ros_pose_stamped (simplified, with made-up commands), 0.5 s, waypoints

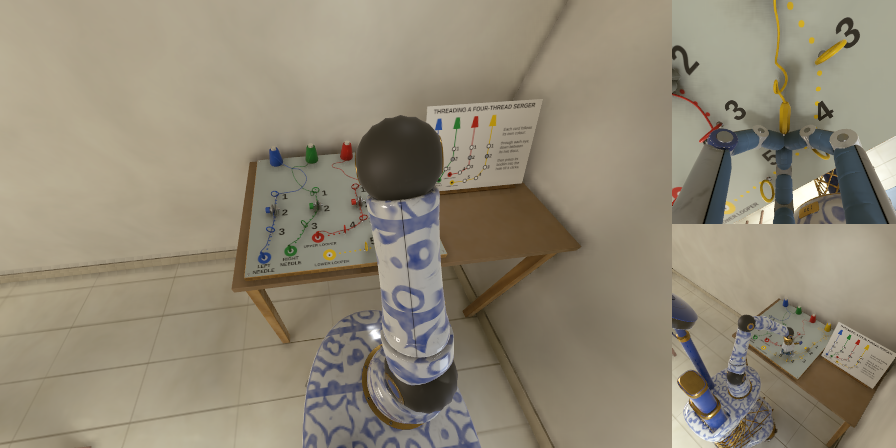R 473 -74 807, 3 -3 -100, -93 -38 -2, 0, tips 0 -8 133, 7 4 133, -7 4 132. Base. Head -6 51. Camera 15 142 1426, 62 -7 -78, -11 -99 0
pose: {position: {x: 0.4731, y: -0.0736, z: 0.8071}, orientation: {x: 0.830, y: -0.558, z: 0.022, w: 0.002}}
gripper: {position: 0.0000}
thumb: {thumb_x: 0.0000, thumb_y: -0.0078, thumb_z: 0.1326}
index: {index_x: 0.0069, index_y: 0.0042, index_z: 0.1327}
middle: {middle_x: -0.0067, middle_y: 0.0038, middle_z: 0.1322}
base: {forward: 0.0000, left: 0.0000, turn_left: 0.000}
head: {pan: -0.113, tilt: 0.897}

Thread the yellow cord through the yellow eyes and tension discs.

pose: {position: {x: 0.4713, y: -0.0861, z: 0.8261}, orientation: {x: 0.909, y: -0.417, z: -0.004, w: 0.003}}
thumb: {thumb_x: 0.0000, thumb_y: -0.0063, thumb_z: 0.1323}
index: {index_x: 0.0032, index_y: 0.0022, index_z: 0.1299}
middle: {middle_x: -0.0041, middle_y: 0.0023, middle_z: 0.1302}
base: {forward: 0.0006, left: -0.0003, turn_left: 0.000}
head: {pan: -0.111, tilt: 0.897}
